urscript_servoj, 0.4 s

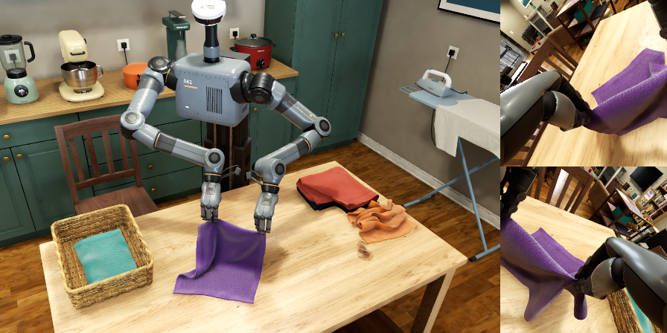R joints 67 11 -94 95 25 -77 98, 449 193 942, 1 0 -100, 97 25 1, 0, tips 16 37 124, 24 51 125, 6 51 125, -13 48 121. L joints -26 53 -6 128 19 -56 42, 431 369 940, 1 1 -100, -99 -15 -1, 0, tips 13 -40 124, 23 -45 123, 6 -55 128, -13 -48 121. Torso joints 772. Base. Camera 1532 722 1915, -80 -29 -53, -36 93 3
servoj([1.1713, 0.1837, -1.6332, 1.6590, 0.4305, -1.3420, 1.7142]) # right
rq_move(255) # right
set_thumb([0.016, 0.037, 0.124]) # right
set_index([0.024, 0.051, 0.125]) # right
set_middle([0.006, 0.051, 0.125]) # right
set_ring([-0.013, 0.048, 0.121]) # right
servoj([-0.4571, 0.9169, -0.1073, 2.2422, 0.3336, -0.9819, 0.7322]) # left
rq_move(255) # left
set_thumb([0.013, -0.040, 0.124]) # left
set_index([0.023, -0.045, 0.123]) # left
set_middle([0.006, -0.055, 0.128]) # left
set_ring([-0.013, -0.048, 0.121]) # left
set_torso([0.772])
set_base([0.000, 0.000, 0.0000])

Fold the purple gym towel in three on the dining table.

servoj([1.1136, 0.1515, -1.7256, 1.6631, 0.3536, -1.3476, 1.8062]) # right
set_thumb([0.021, 0.073, 0.106]) # right
set_index([0.022, 0.029, 0.114]) # right
set_middle([0.006, 0.040, 0.119]) # right
servoj([-0.5788, 0.8494, -0.1399, 2.2291, 0.2157, -0.8753, 0.7292]) # left
rq_move(254) # left
set_thumb([0.021, -0.075, 0.106]) # left
set_index([0.022, -0.029, 0.114]) # left
set_middle([0.006, -0.038, 0.119]) # left
set_ring([-0.013, -0.049, 0.121]) # left
